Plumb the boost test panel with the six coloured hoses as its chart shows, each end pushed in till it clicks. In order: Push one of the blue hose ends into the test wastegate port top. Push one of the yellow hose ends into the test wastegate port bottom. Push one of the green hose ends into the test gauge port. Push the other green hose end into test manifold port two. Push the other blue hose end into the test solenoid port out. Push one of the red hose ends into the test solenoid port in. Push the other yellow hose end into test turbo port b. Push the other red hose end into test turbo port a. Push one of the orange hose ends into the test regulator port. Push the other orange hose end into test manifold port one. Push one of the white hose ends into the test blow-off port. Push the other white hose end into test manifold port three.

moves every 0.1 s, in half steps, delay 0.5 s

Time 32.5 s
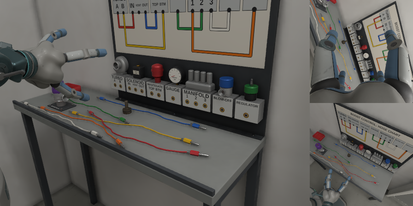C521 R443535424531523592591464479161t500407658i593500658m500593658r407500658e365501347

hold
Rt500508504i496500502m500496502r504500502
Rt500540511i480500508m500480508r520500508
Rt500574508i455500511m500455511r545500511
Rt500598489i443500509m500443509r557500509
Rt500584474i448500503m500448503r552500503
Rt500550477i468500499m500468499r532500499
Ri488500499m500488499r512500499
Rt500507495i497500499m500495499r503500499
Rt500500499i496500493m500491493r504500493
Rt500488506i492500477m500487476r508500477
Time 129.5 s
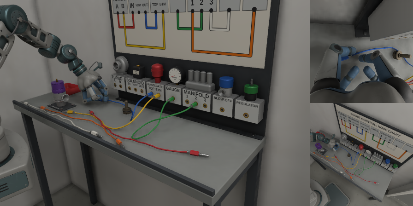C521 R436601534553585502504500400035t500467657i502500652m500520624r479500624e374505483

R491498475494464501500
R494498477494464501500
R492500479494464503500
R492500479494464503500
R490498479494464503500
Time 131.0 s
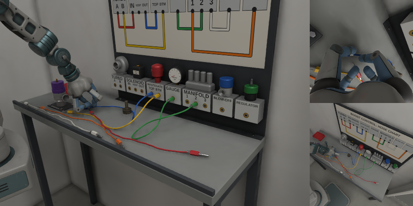C521 R427601517533589531580490441034t500468658i502500652m500520624r479500624e375490458

R504488499501470514500
R502488500499468514500
R500488502499468514500
R501488504501468514500t500501501
R503488504501468514500
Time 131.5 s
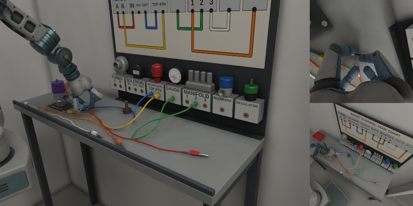C521 R426599515524591534591492459035t500467657i502500652m500520624r479500624e377488455

R501490504501468514500
R497492507501466514500
R496494509499466514500
R497496509499468514500
R496500509501468514500
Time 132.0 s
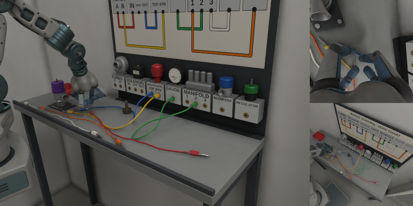C521 R425596515502593537599503486035t500467657i502500652m500520624r479500624e385488454

R496502511501468514500
R496504511501468514500
R497506509501468514500
R497506509501470514500
R497504507500474512500
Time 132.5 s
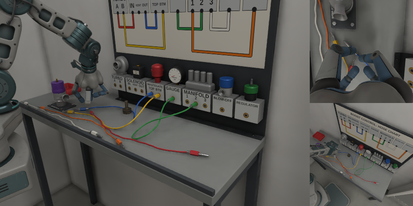C521 R424594517480592534597516516034t500468658i502500652m500520624r479500624e397490457

R499504504500480510500
hold
R500502500500496502500
hold
hold
